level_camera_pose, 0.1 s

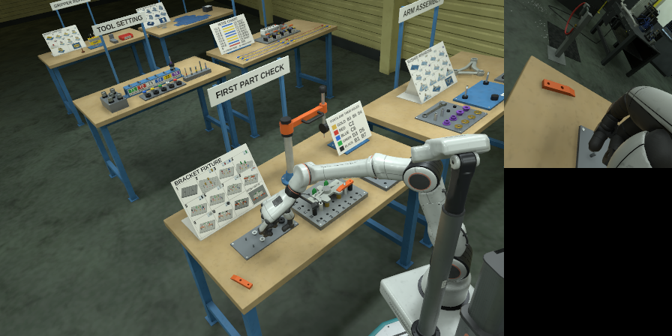R -52 1103 1083, -6 99 10, -94 -3 -33, 22, tips 24 36 155, 24 97 156, 9 62 105, -14 57 94, -30 56 85. Base. Camera 1211, -8 57 81, 99 14 0
R487776521494599510406497467022t500500500i500500500m500500500r500500500l500500500 B500500500

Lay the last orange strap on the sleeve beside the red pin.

R477776512490599509412496453022t501499500i499500500
